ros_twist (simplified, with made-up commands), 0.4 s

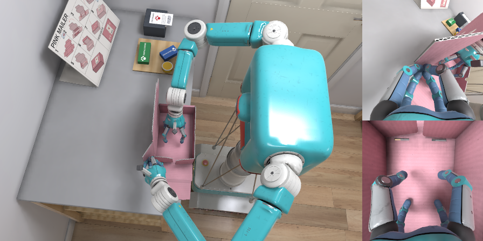R 386 38 879, -3 39 -92, 76 -59 -28, 81, tips 0 -48 123, 47 0 123, 0 47 123, -46 0 124. L 464 197 976, 36 -74 -57, 3 -60 80, 4, tips 0 9 123, 5 0 123, 0 -9 123, -7 0 121. Base. Camera 365 531 2115, 0 -42 -91, -99 -10 5

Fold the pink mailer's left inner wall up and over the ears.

right_twist: {linear: {x: 0.001, y: 0.000, z: 0.006}, angular: {x: 0.00, y: 0.00, z: 0.00}}
right_gripper: {position: 0.027}
right_thumb: {thumb_x: 0.000, thumb_y: 0.065, thumb_z: -0.016}
right_index: {index_x: -0.089, index_y: 0.000, index_z: -0.027}
right_middle: {middle_x: 0.000, middle_y: -0.105, middle_z: -0.028}
right_ring: {ring_x: 0.109, ring_y: 0.000, ring_z: -0.030}
left_twist: {linear: {x: -0.148, y: 0.053, z: -0.002}, angular: {x: -0.19, y: 0.31, z: 0.22}}
left_gripper: {position: 0.000}
left_thumb: {thumb_x: 0.000, thumb_y: 0.004, thumb_z: 0.001}
left_index: {index_x: 0.008, index_y: 0.000, index_z: 0.001}
left_middle: {middle_x: 0.000, middle_y: -0.004, middle_z: 0.001}
left_ring: {ring_x: -0.006, ring_y: 0.000, ring_z: 0.000}
cmd_vel: {linear: {x: 0.000, y: 0.000}, angular: {z: 0.000}}
